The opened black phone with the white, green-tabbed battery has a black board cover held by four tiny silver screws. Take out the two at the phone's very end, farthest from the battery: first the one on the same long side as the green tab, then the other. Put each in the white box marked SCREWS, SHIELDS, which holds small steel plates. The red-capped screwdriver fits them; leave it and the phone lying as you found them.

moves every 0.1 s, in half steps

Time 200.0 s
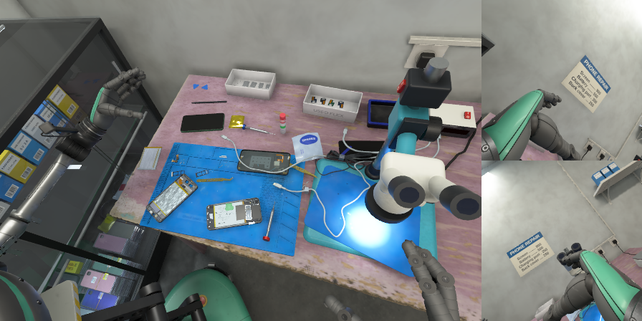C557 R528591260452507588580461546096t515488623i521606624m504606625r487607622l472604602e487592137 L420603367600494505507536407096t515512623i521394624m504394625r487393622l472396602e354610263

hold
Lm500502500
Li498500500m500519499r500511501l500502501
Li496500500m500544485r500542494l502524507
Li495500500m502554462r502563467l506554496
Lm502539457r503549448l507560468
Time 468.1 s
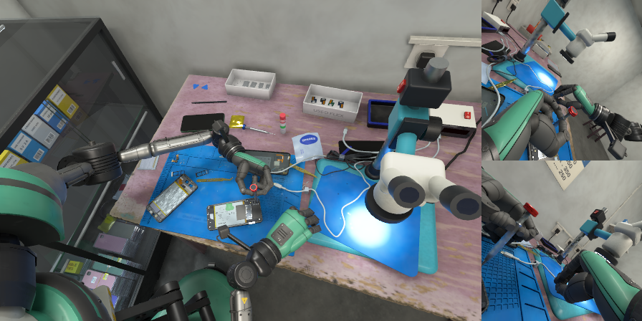C557 R516660303549579537555439556000t513540624i521548625m504550625r488551622l472553609e479638185 L487652314499514401400498500000t519463606i519447607m506454562r490457556l478458551e392622331

Ri501502500 L497504500500470500500
L498504501499470498500
L497504500499470498500
L497504500500470500500e449496487
L497504500500470500500
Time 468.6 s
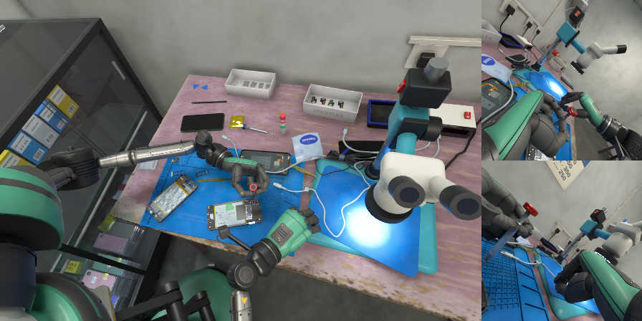C557 R516660303549579537555439556000t513540624i522548625m504550625r488551622l472553609e479638185 L488652315526515405404499473000t519463606i519447607m506454562r490457556l478458551e378622328

L499504498497468500500
L499504498497468500500
L499504498500470500500
L500504500500470500500e466516458
L498504501499470498500
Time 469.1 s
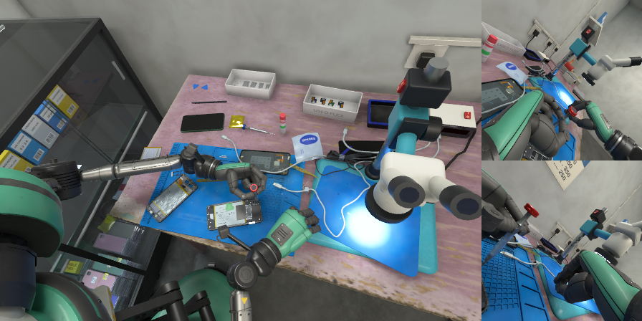C557 R516660303549579537555439556000t513540624i522548625m504550625r488551622l472553609e479638185 L489652315552514416415499447000t519463606i519447607m506454562r490457556l478458551e367623321

L497504500499470498500
L497504500500470500500
L500504500498468501500
Ri500502500 L500504500497468500500
L497504500499470498500
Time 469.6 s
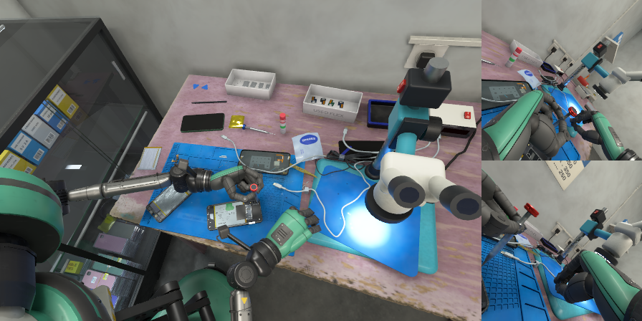C557 R516660303549579537555439556000t513540624i522548625m504550625r488551622l472553609e479638185 L489652316573514433433499426000t519463606i519447607m506454562r490457556l478458551e360626310

L497504500500470500500
L498504501500470500500
L500504500500470500500
L500504500499468498500
L497504500499468498500
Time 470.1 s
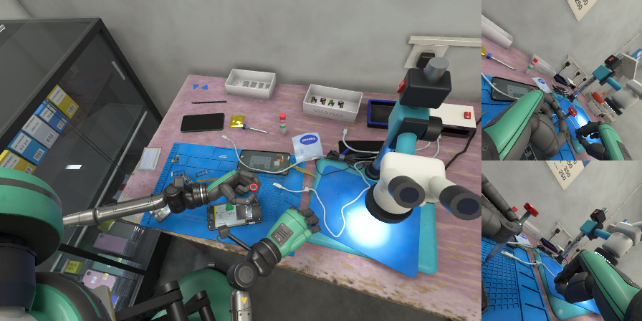C557 R516660303549579537555439556000t513540624i522548625m504550625r488551622l472553609e479638185 L490653316589513456456499410000t519463606i519447607m506454562r490457556l478458551e358631295

L497504500500470500500
L498504501500470500500
L498504501500474500500
L500504500500480500500
hold
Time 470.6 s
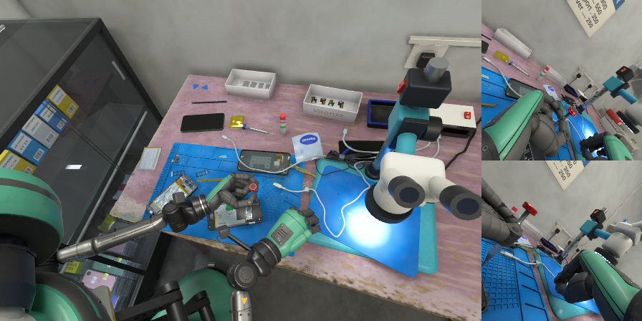C557 R516660303549579537555439556000t513540624i522548625m504550625r488551622l472553609e479638185 L490653317596513477477499403000t519463606i519447607m506454562r490457556l478458551e361635274

L498504501498496501500
hold
hold
L500502500
L500498500
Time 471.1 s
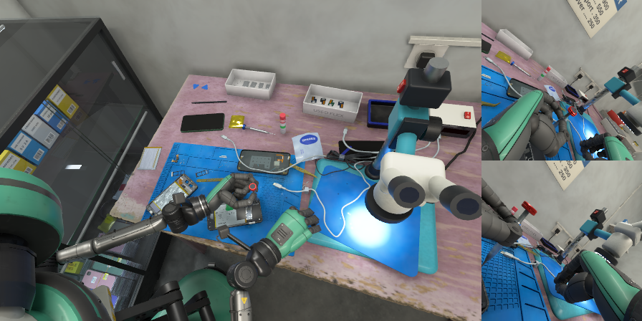C557 R516660303549579537555439556000t513540624i522548625m504550625r488551622l472553609e479638185 L490653317596514478478498403000t519463606i519447607m506454562r490457556l478458551e361635274

L500494500
L500490500
L500488500502508499500
L500488500502518499500
L500490503500528500500
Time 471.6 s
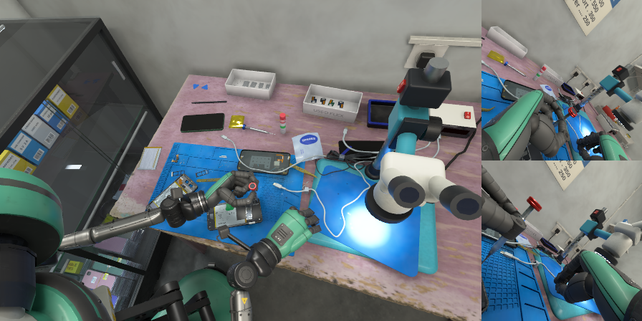C557 R516660303549579537555439556000t513540624i522548625m504550625r488551622l472553609e479638185 L490650317594514469469499405000t518463606i519447608m506454562r490457556l478458551e358634282

L501492502498534501500
L501496502500536500500
L500498500500536500500
L500500500500538500500e505470577
L500500500501538502500
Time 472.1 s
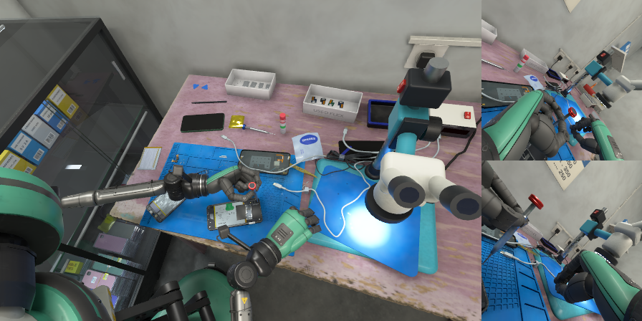C557 R516660303549579537555439556000t513540624i522548625m504550625r488551622l472553609e479638185 L489649316578513439439499421000t518463606i519447608m506454562r490457556l478458551e357626306

L500500503501536502500
L500500503500536500500
L501498502500538500500e529492541
Ri500502500 L501500502501538502500
L500500500501536502500
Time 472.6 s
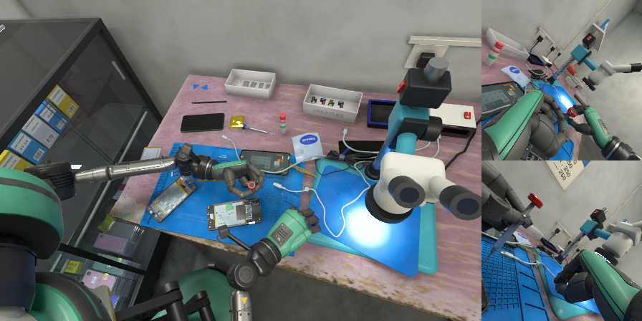C557 R516660303549579537555439556000t513540624i521548625m504550625r488551622l472553609e479638185 L488649316552513416415499447000t518463606i519447608m506454562r490457556l478458551e364622320

L500500500501536502500
Ri500502500 L500500500500536500500
L501500502500536500500
L503498500501536502500
L503498500501536502500
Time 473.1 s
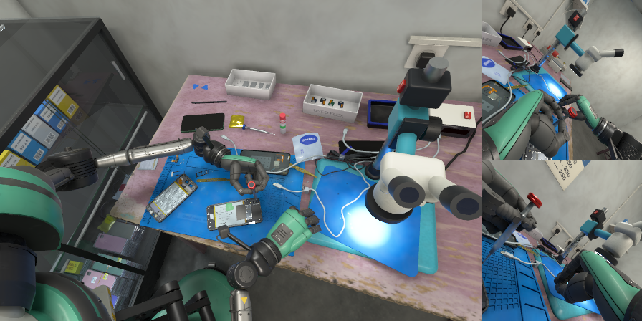C557 R516660303549579537555439556000t513540624i521548625m504550625r488551622l472553609e479638185 L487649315521513403402499479000t518463606i519447608m506454562r490457556l478458551e377621328

L500500500501536502500
Ri501502500 L500500500500538500500
L500498500500538500500
L502498499501536502500
Ri500503500 L502500499501536502500
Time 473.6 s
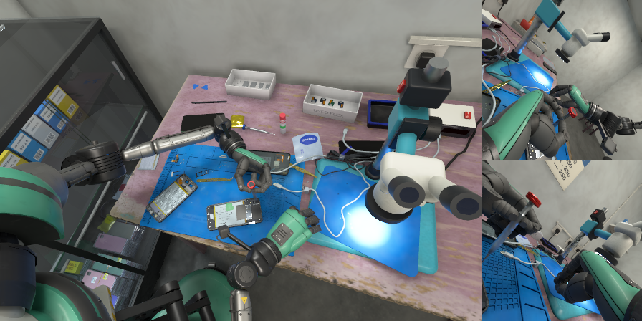C557 R516660303549579537555439556000t513540624i522548625m504550625r488551622l472553609e479638185 L486649315487513402401498513000t518463606i519447608m506454562r490457556l478458551e394622331

L502498499500536500500
L500498497500538500500
Ri500502500 L500500497501536502500e576482503
L500500500500528500500
L500502500502520499500
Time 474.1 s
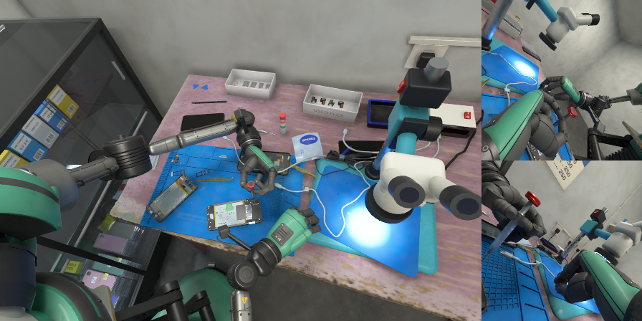C557 R516660303549579537555439556000t513540624i521548625m504550625r488551622l472553609e479638185 L485649315458513410409499542000t518463606i519447608m506454562r490457556l478458551e414619332

L499506498
L500508500500504500500
L500508500
hold
hold
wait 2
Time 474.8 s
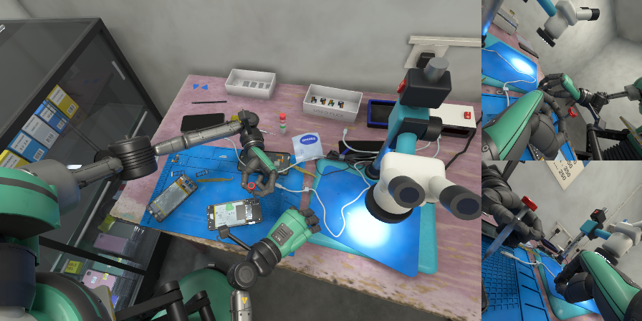C557 R516660303549579537555439556000t513540624i522548625m504550625r488551622l472553609e479638185 L485651315455513412411499545000t518463606i519447608m506454562r490457556l478458551e418618331

hold
Ri501503500
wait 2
L502500499
L503502498
Ri500502500 L503502498
L502502499
hold
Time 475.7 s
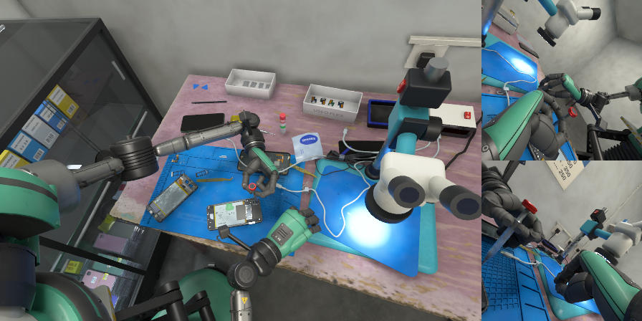C557 R516660303549579537555439556000t513540624i521548625m504550625r488551622l472553609e479638185 L486651315455513412411499545000t518463606i519447608m506454562r490457556l478458551e419618330

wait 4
L502500499
hold
hold
hold
L500500500
Lt502484491
L500502500
L500504500
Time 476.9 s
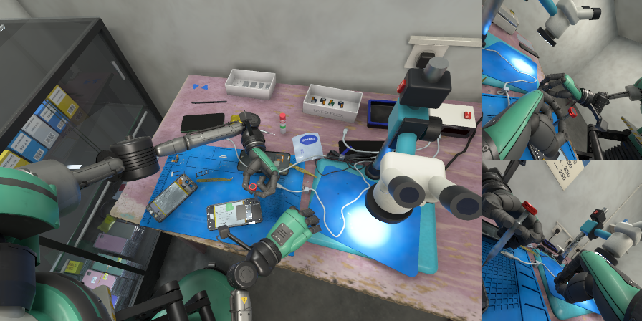C557 R516660303549579537555439556000t513540624i521548625m504550625r488551622l472553609e479638185 L486652315455513412411499545000t518463606i519447608m506454562r490457556l478458551e420618330

L499504498502500499500
L499506498
L497506500503500500500
hold
hold
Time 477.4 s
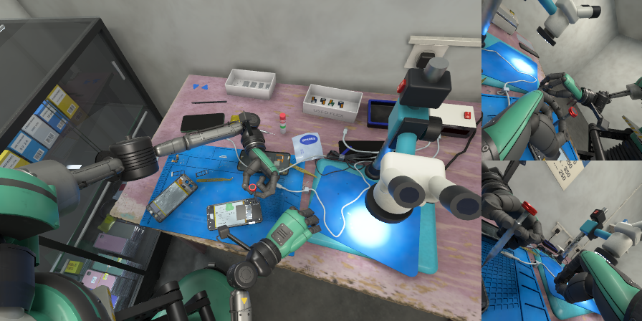C557 R516660303549579537555439556000t513540624i521548625m504550625r488551622l472553609e479638185 L486652314455515412411499545000t518463606i519447607m506454562r490457556l478458551e419618330

hold
hold
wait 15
L500506500500492500500
L500506500500484500500
L498506501498476501500
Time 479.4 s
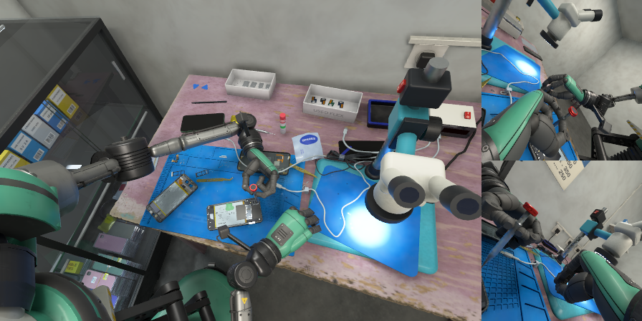C557 R516660303549579537555439556000t513540624i521548625m504550625r488551622l472553609e479638185 L486652314462515409408499538000t519463606i519447607m506454562r490457556l478458551e416619331

L496506501498472501500
L497506502498470501500
L498506501500470500500
L498504501500470500500e433502503
L497504500498468501500
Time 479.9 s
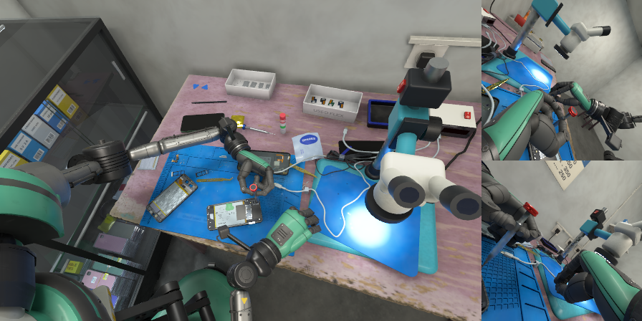C557 R516660303549579537555439556000t513540624i521548625m504550625r488551622l472553609e479638185 L487652314488515402401499512000t519463606i519447607m506454562r490457556l478458551e399622332

L496506501498468501500
L497506500498470501500
L498504501500470500500
L498506501500470500500
L497506500498470501500
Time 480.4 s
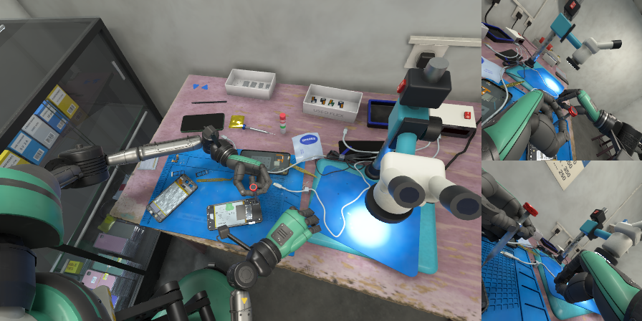C557 R516660303549579537555439556000t513540624i521548625m504550625r488551622l472553609e479638185 L488652315516514402401499484000t519463606i519447607m506454562r490457556l478458551e384622330

L497504500498470501500
L497504500500470500500
L497506500499468498500e455498481
L499506498499468498500
L499504498500470500500e461512466
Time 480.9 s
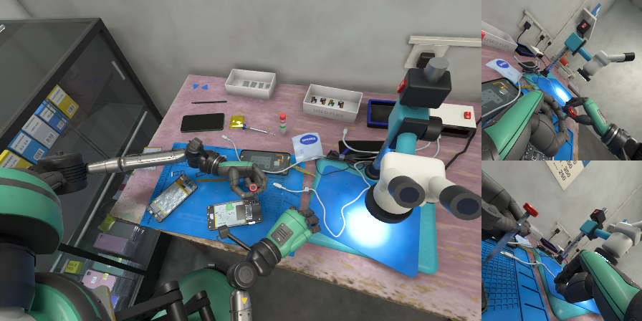C557 R516660303549579537555439556000t513540624i521548625m504550625r488551622l472553609e479638185 L489652315540514409409499459000t519463606i519447607m506454562r490457556l478458551e371621325

L497504500498470501500
L498504501498470501500
L498504501500470500500
L498504501499470498500
Ri500502500 L497504500499468498500
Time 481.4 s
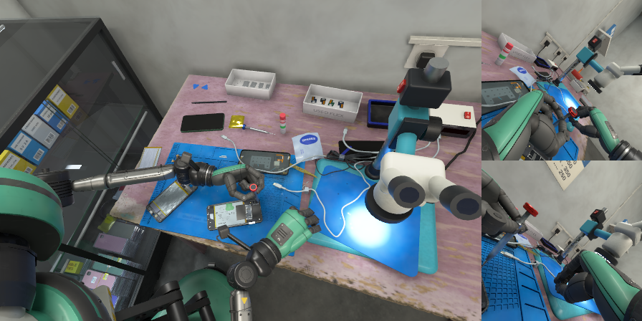C557 R516660303549579537555439556000t513540624i521548625m504550625r488551622l472553609e479638185 L489652316565514425425499434000t519463606i519447607m506454562r490457556l478458551e363624316

L499504498500468500500
L499504498500470500500
L498504501499470498500
L498504501499470498500
L497504500500470500500
